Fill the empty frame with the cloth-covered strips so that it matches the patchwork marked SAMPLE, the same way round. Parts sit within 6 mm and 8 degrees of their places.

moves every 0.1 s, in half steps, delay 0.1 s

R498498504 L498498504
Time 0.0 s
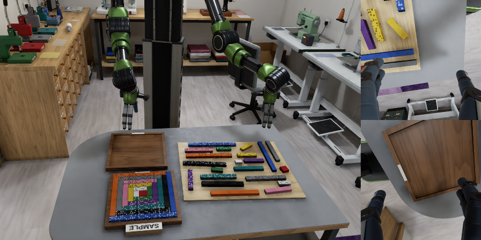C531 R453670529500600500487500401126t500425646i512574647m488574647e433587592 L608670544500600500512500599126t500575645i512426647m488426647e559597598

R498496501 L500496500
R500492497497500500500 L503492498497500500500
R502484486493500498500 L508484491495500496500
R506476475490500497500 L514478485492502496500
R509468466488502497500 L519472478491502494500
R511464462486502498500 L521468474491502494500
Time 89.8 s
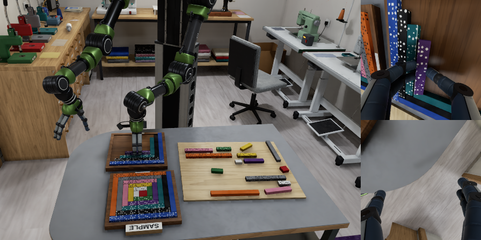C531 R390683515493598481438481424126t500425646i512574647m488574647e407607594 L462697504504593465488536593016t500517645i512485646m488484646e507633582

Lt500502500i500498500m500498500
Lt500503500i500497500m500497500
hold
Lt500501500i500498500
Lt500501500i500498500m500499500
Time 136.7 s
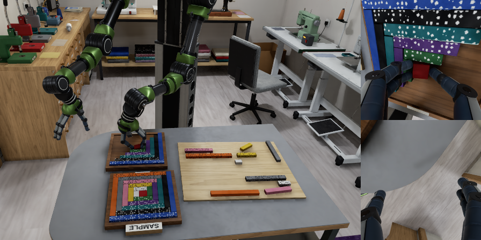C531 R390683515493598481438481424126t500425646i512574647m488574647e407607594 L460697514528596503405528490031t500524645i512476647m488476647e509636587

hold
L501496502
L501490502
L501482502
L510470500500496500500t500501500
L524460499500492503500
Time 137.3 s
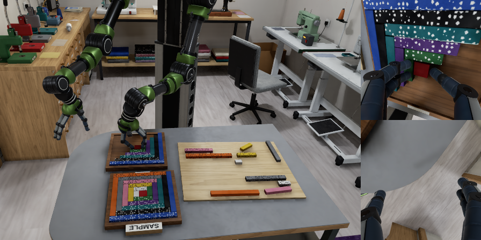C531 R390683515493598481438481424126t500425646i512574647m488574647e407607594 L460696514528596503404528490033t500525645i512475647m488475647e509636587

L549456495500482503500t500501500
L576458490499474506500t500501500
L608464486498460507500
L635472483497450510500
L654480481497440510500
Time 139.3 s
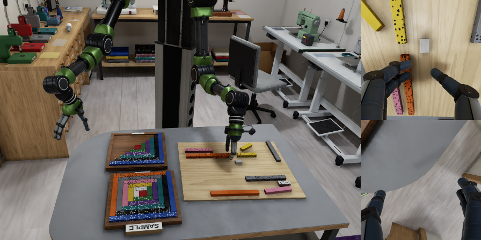C531 R390683515493598481438481424126t500425646i512574647m488574647e407607594 L567691500499600502499502400035t500526646i512475647m488475647e536640597

L532506499498488497500
hold
hold
hold
hold
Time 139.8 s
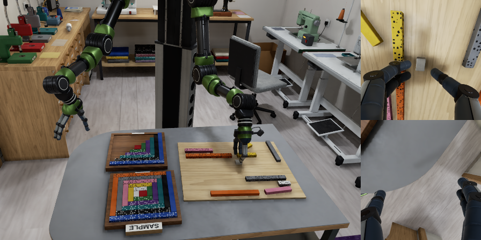C531 R390683515493598481438481424126t500425646i512574647m488574647e407607594 L574693498500600500509500400035t500526646i512475647m488475647e537639595

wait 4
L498508504498502501500t500499500i500501500m500501500
L498520504t500495499i500504499m500504499
L498530504t500497500i500504500m500503500
L498532504500502500500i500502500
L500526503t500495499i500504499m500504499
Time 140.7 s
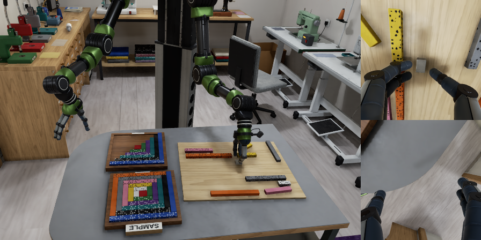C531 R390683515493598481438481424126t500425646i512574647m488574647e407607594 L574696499499600500508500400029t500523645i512477646m488477646e537640595

L500520503t500499500i500501500m500501500
Lt500496499i500503499m500503499
Lt500500501i500500501m500500501
L500500503t500496499i500502499m500503499
Lt500501501i500500501m500500501
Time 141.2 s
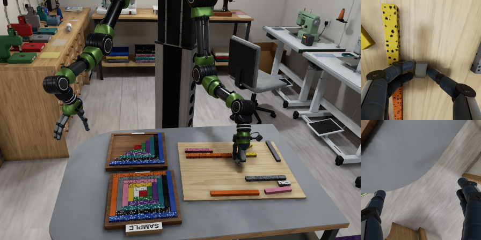C531 R390683515493598481438481424126t500425646i512574647m488574647e407607594 L574700499499600500508500400023t500520645i512480646m488480646e537639595

hold
hold
Lt500495500i500505500m500505500
hold
Li500506500m500506500
Lt500499500i500501500m500501500
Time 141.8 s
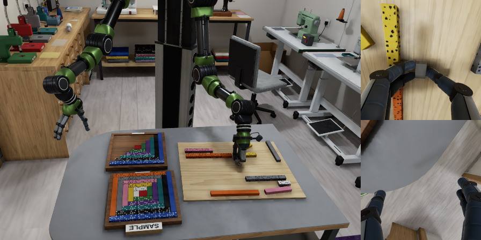C531 R390683515493598481438481424126t500425646i512574647m488574647e407607594 L574700499499600500508500400017t500517646i512483647m488483647e537639595

Lt500496499i500503499m500503499
Lt500493497i500505498m500505498
Lt500491496i500507497m500507497
hold
Lt500491497i500507497m500508497
L500494503i500507498
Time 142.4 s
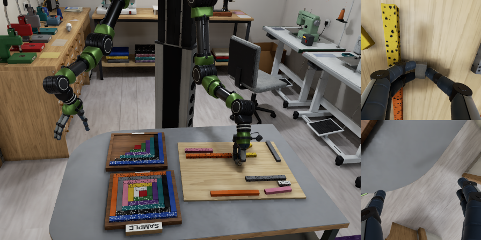C531 R390683515493598481438481424126t500425646i512574647m488574647e407607594 L574700499499600500508500400015t500516645i512484647m488484647e537639595

L500490503m500507498
L500486503
L494478502
L484464502500504500500
L467452503502510499500
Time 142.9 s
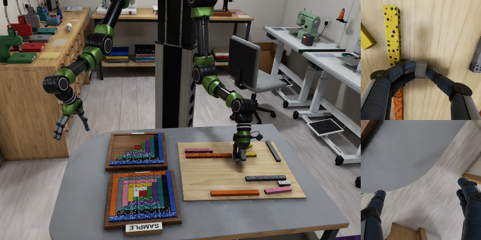C531 R390683515493598481438481424126t500425646i512574647m488574647e407607594 L574698499499600500508500400015t500516645i512483647m488484647e537640595

L440448503504520499500
L408452502509530498500
L373460501513542500500
L347470500514550499500
L328478502516558498500
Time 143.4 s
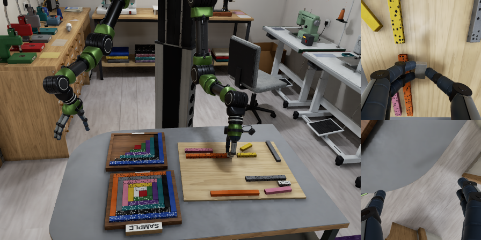C531 R390683515493598481438481424126t500425646i512574647m488574647e407607594 L561690499501600504493504400015t500516645i512483647m488484647e535640596

L320486501516562495500
L316490502516564495500
L313496501517564492500
L311500502517566492500
L308502502516566491500
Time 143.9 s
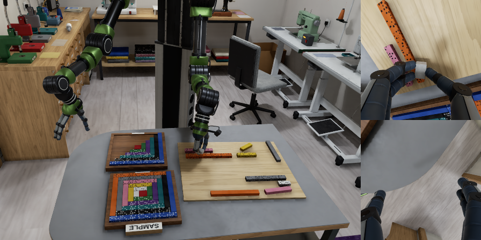C531 R390683515493598481438481424126t500425646i512574647m488574647e407607594 L527687499508599513454516412015t500516645i512483647m488484647e528639593

L310506504513564490500
L311508502513562490500
L314510503512560489500
L327510503509556488500
L348510505507548490500
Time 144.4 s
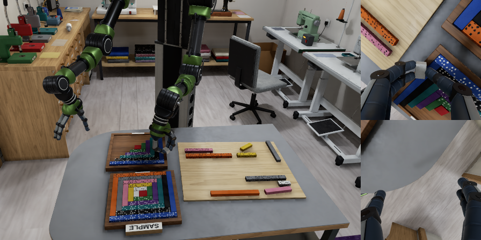C531 R390683515493598481438481424126t500425646i512574647m488574647e407607594 L490689498523596516424528442015t500516645i512483647m488484647e517635582

L378510504504538492500
L412508504504526495500
L445504504503516498500
L471500502
L488500501500504500500
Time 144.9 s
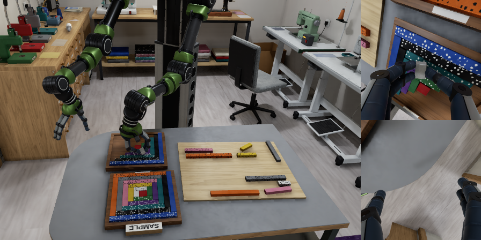C531 R390683515493598481438481424126t500425646i512574647m488574647e407607594 L467691499533594513414535464015t500516645i512483647m488484647e505629574

hold
L500500503498500501500
L500498503
hold
hold
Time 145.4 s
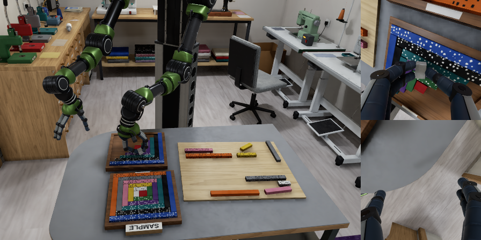C531 R390683515493598481438481424126t500425646i512574647m488574647e407607594 L465691499533594513413535465015t500516645i512483647m488484647e504629574

B496504492
B488514477
B480525459
B474533446
B470537439
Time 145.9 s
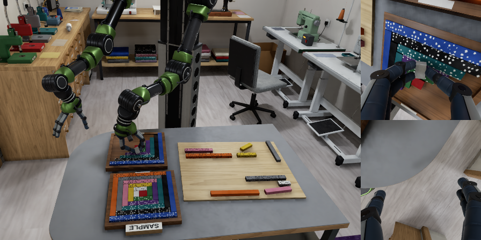C531 R386683523492598481433481428126t500425646i512574647m488574647e410608601 L460691502534594511411535471015t500516645i512483647m488484647e506629575

B470537440
B475532448
Lt500493498i500508497m500508497 B483523462
B492511480
hold
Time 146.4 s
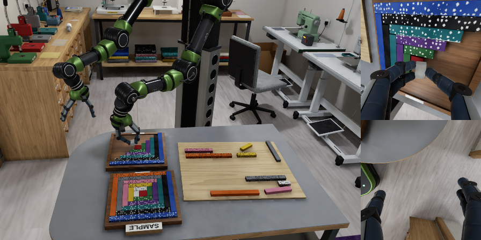C531 R386682549488598483421480442126t500425646i512574647m488574647e422607620 L455690514534594504407534488015t500516645i512483647m488484647e510629576

hold
hold
hold
hold
hold
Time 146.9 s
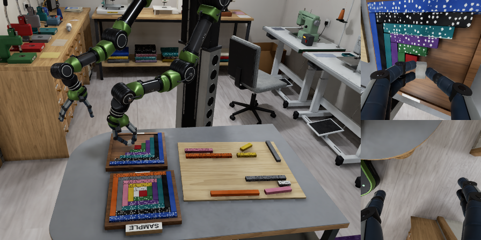C531 R384683549489598483420481443126t500425646i512574647m488574647e422607621 L452691514535594503407535489015t500516645i512484646m488484646e510629576

hold
hold
hold
hold
hold
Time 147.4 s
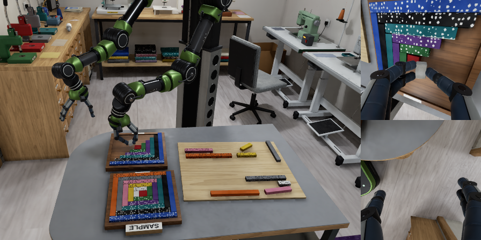C531 R384683549488598483420481443126t500425646i512574647m488574647e422607621 L453691514535594504407535489015t500516645i512484646m488484646e511629576

hold
hold
L501514502
L502528499
L502534499
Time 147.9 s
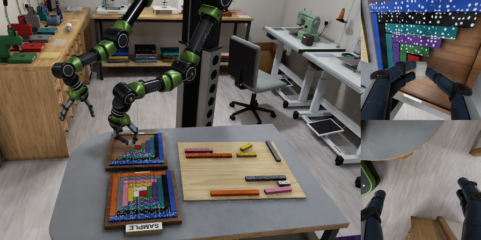C531 R385683549488598483420481443126t500425646i512574647m488574647e422607621 L453691514535594503407535489015t500516645i512484646m488484646e511629576

L503530500
L509520498
L514510495
L514502495
hold
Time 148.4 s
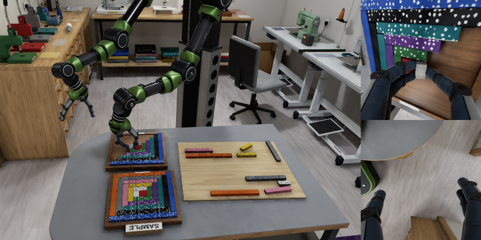C531 R384683549488598483420481443126t500425646i512574647m488574647e422607621 L454697513535594504407535489015t500516645i512484646m488484646e511629575

L503500500
L498500504
hold
Lt500491497i500506498m500507498
hold
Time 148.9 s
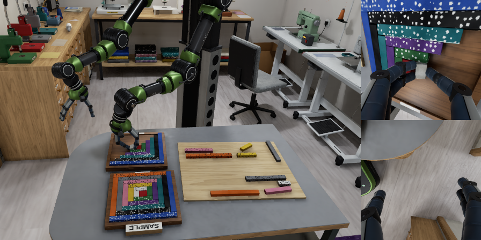C531 R384683549488598483420481443126t500425646i512574647m488574647e422607621 L454697513535594503407535489015t500517646i512484646m488484646e511629575

hold
Lt500496498i500503499m500504499
Lt500501500i500501500m500501500
Lt500502500i500499500m500499500
Lt500503500i500497500m500497500
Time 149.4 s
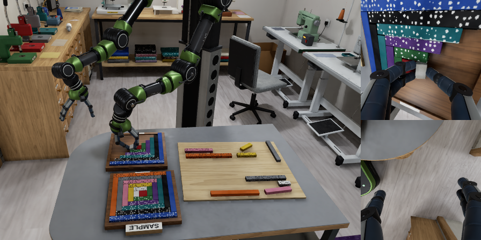C531 R384683549488598483420481443126t500425646i512574647m488574647e422607621 L454697513535594504407535489017t500518646i512484646m488484646e511629575

Lt500503500i500496500m500496500
hold
Li500499500m500497500
Lm500499500
L501494502
L501486502m500501500
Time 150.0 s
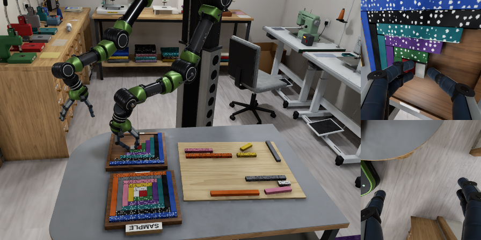C531 R384683549488598483420481443126t500425646i512574647m488574647e422607621 L454697513535594504407535489023t500520645i512480646m488480646e511629575

L507474500501498502500t500501500
L518462497501496502500m500500501
L538458491501490502500i500499500m500499500
L565456483500484503500
L596462475499474506500
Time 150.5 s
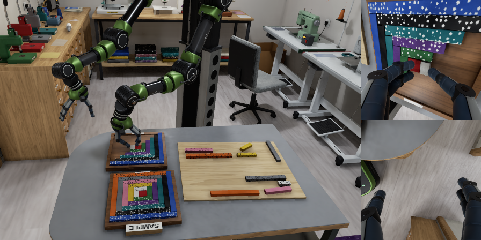C531 R384683549488598483420481443126t500425646i512574647m488574647e422607621 L456692512534594505407534488024t500521646i512480646m488480647e512630576

L629468465498466507500
L651476458497458510500
L668482453497452510500
L677490452496448508500
L679494452496446508500
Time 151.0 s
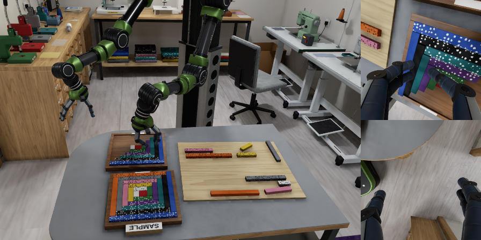C531 R385683549488598483420481443126t500425646i512574647m488574647e422607621 L480686505527596511410529466025t500522646i512479647m488479646e526635580

L681498454495446506500
L681498454493444508500
L682498452492444506500
L682498452492444506500
L682498452491446504500
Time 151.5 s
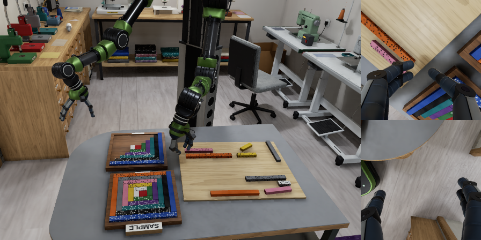C531 R385683549488598483420481443126t500425646i512574647m488574647e422607621 L515686495515598516428522434025t500522646i512479647m488479646e538638582

L682498452491446504500
L681498451490448503500
L679498452490448503500
L681500454488450504500
L681502454487452502500
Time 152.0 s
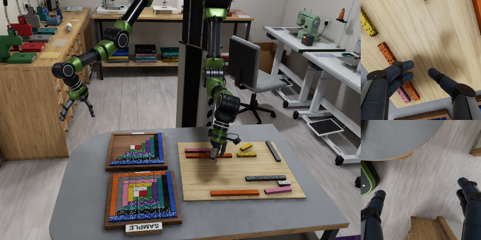C531 R385683549488598483420481443126t500425646i512574647m488574647e422607621 L551686485506599514456515411025t500522646i512479647m488479646e547637579

L681508454488454501500
L681512454487456500500
L678516453489458498500
L672520455489460498500
L657520459489464498500
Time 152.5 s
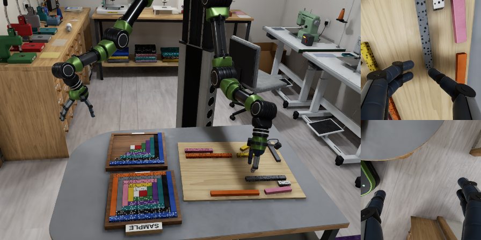C531 R385683549488598483420481443126t500425646i512574647m488574647e422607621 L587688475500600507486507401025t500522646i512479647m488479646e559632570

L636520465489470498500
L608518474492478499500
L577514482493484498500
L547508489
hold
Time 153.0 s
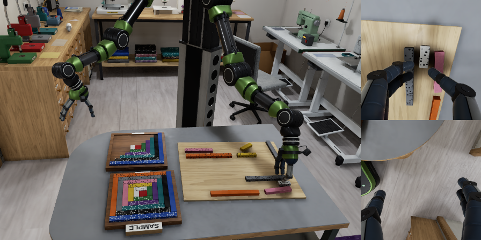C531 R385683549488598483420481443126t500425646i512574647m488574647e422607621 L613693468499600502506502400025t500522646i512479647m488479646e572623560

L509498498499498498500
hold
L500498503
hold
hold
L498508504t500496499i500503500m500502500
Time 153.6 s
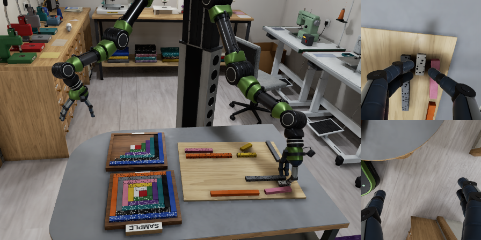C531 R385683549488598483420481443126t500425646i512574647m488574647e422607621 L616693467500600501509501400025t500522646i512479647m488479646e573622559

L499518506497500500500t500498500i500502500
L498526507t500497499i500502499
L499530506t500501500i500501500m500499500
L499526506t500501500m500501500
L500520503
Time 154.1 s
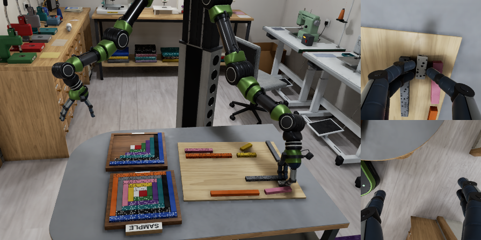C531 R385683549488598483420481443126t500425646i512574647m488574647e422607621 L616698468500600500509500400021t500519645i512482646m488481646e573622559

hold
hold
hold
Lm500499501
hold
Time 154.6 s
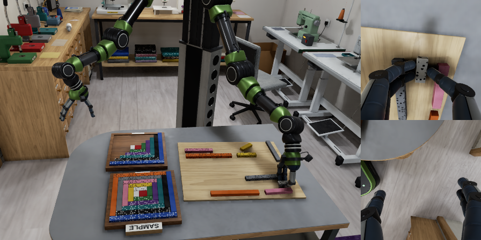C531 R385683549488598483420481443126t500425646i512574647m488574647e422607621 L616700468500600500509500400021t500520645i512482646m488483646e573621558

Lm500498501
Lt500496500i500505500m500505500
hold
Lm500506499
Lt500499500i500501500m500502499
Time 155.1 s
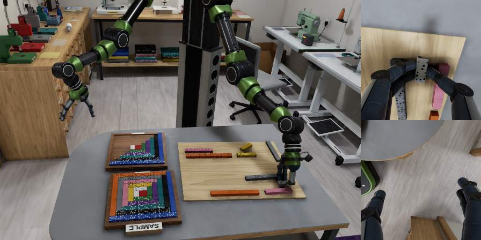C531 R385683549488598483420481443126t500425646i512574647m488574647e422607621 L616700468500600500509500400017t500518645i512484647m488484647e573621558

Lt500496498i500503498m500504498
Lt500492497i500505498m500506498
Lt500491497i500506498m500507498
L500494503i500506498
L500490503
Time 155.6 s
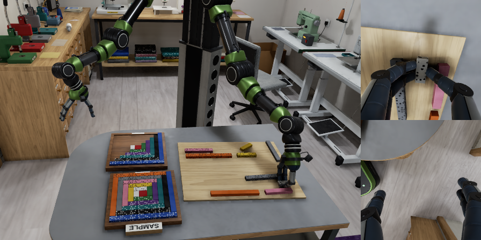C531 R385683549488598483420481443126t500425646i512574647m488574647e422607621 L616700468500600500509500400015t500517645i512485647m488485647e573621558

L500484503m500507497
L495476504500502500500
L488462507500508500500
L470452513503516500500
L442448523503528500500
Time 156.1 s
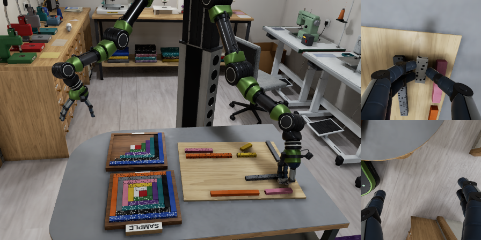C531 R385683549488598483420481443126t500425646i512574647m488574647e422607621 L615696468500600500506500400015t500517645i512485646m488485647e573622559

L414452532506542501500
L383460544507558500500
L357468550509570498500
L338478557510580497500
L327486560512586496500
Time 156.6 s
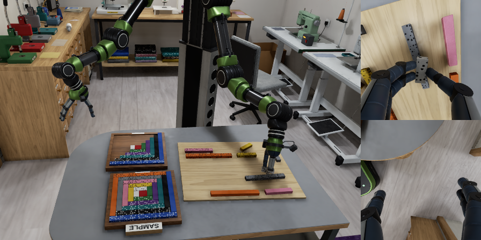C531 R385683549488598483420481443126t500425646i512574647m488574647e422607621 L595688475502600504473504404015t500517645i512485646m488485646e564630568

L324492563512592496500
L324496563511596494500
L324498563510598493500
L323498564508598491500
L323498564507600492500
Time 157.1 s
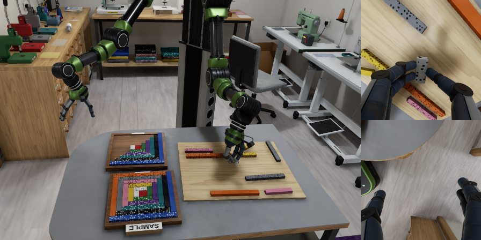C531 R385683549488598483420481443126t500425646i512574647m488574647e422607621 L561687486511599507422513439015t500517645i512485646m488485646e552636577

L321498565506602491500
L321498565506604491500
L321500565503606490500
L321500565500606490500
L322500567500608490500
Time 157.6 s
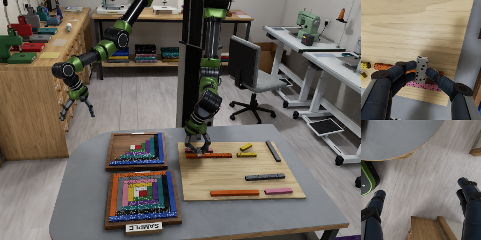C531 R385683549488598483420481443126t500425646i512574647m488574647e422607621 L526687498521598498402521504015t500517645i512485646m488485646e542638584

L322502567497608490500
L322504567496608491500
L324506566494608492500
L327508566495606494500
L331510565494602495500
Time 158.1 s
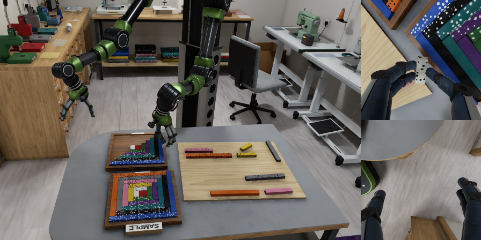C531 R385683549488598483420481443126t500425646i512574647m488574647e422607621 L491687510520596479432529567015t500517645i512485646m488485646e533638586

L341512562492594496500
L360512553493582498500
L388510544494566499500
L421508532494546499500
L451506522497530500500
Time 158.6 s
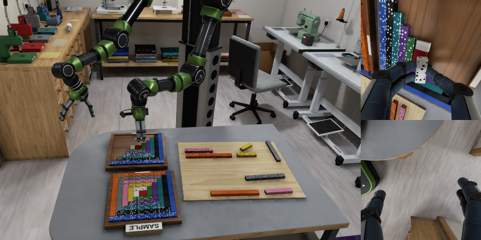C531 R384683549488598483420481443126t500425646i512574647m488574647e422607621 L462690520507594466481534592015t500517645i512485646m488485646e522636586

L474502512
hold
hold
hold
hold
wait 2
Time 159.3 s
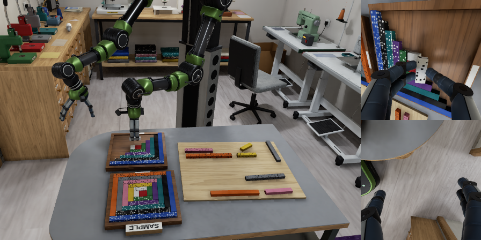C531 R384683549488598483420481443126t500425646i512574647m488574647e422607621 L457691522504594465489535593015t500517645i512485646m488485646e519635586

L503498500i500507497m500506498
hold
hold
L503500500
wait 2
L501498502
L500504503
L499518506
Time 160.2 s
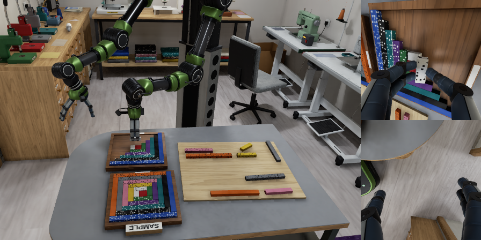C531 R384683549488598483420481443126t500425646i512574647m488574647e422607621 L458691522504594465489535593015t500517645i512485646m488485647e519635586

L499532506
L499536506
L503528500
L508516494
L512506489
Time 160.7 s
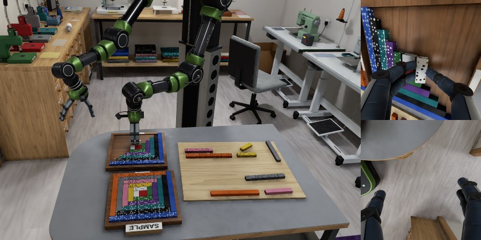C531 R384683549488598483420481443126t500425646i512574647m488574647e422607621 L457696522504594465489535593015t500517645i512485646m488485647e519635586

L510502490
hold
L503500500
L500500503
hold
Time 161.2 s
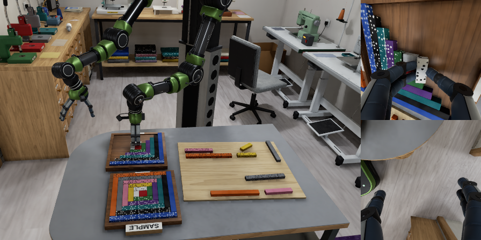C531 R384683550488598483420481443126t500425646i512574647m488574647e422607621 L458697521504594465489535593015t500517645i512485646m488486646e519635585

hold
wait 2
Lt500495498i500504499m500503499
Lt500499500i500501500m500501500
Lt500501500i500499500m500499500
Lt500502500i500497500m500497500
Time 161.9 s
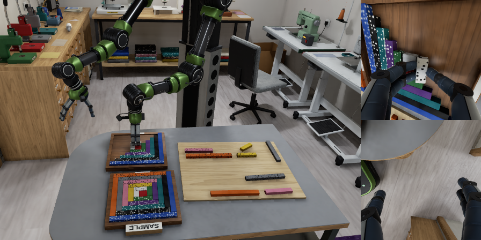C531 R384683550488598483420481443126t500425646i512574647m488574647e422607621 L458697521504594465489535593016t500518645i512485646m488485646e519635585

Lt500503500i500497500m500496500
Li500497500
hold
hold
L501496502
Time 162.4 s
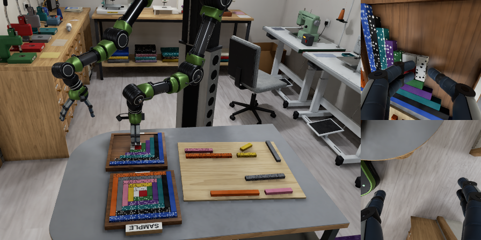C531 R384683549488598483420481443126t500425646i512574647m488574647e422607621 L458697521504594465489535593023t500521645i512481646m488482646e519635585

L501488502
L502478499497502502500m500499500
L500464490493506508500i500499500
L503454475486514515500m500499500
L511448454477528522500m500499500
L529450443471546522500
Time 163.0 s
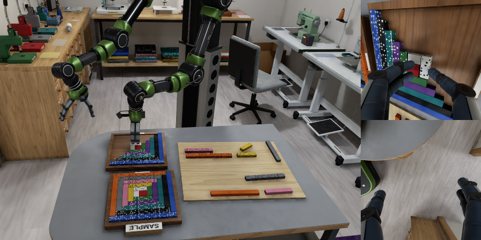C531 R384683549488598483420481443126t500425646i512574647m488574647e422607621 L458693519500593462491537592024t500521646i512481646m488481646e521636586

L565456443468566511500
L599464452470582497500
L629478468475592484500i500499500
L646488480478598471500
L657496489484598462500
